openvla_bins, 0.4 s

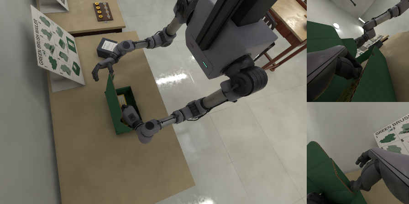R -280 -130 869, 4 99 -10, -85 -1 -53, 54, tips 15 14 124, 24 83 125, 5 83 125, -14 84 121, -36 84 109. L -167 39 926, -53 -21 82, 34 84 43, 0, tips 15 -49 122, 21 -55 127, 5 -51 126, -11 -47 122, -28 -48 109. Base. Camera 1718, 17 -39 -91

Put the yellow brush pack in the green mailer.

147 159 118 146 150 102 130 128 134 128 128 125 128 128 127 128 128 125 128 129 126 128 128 128 128 129 128 128 0 128 128 128 128 128 128 128 128 128 128 128 128 128 128 128 128 128 128
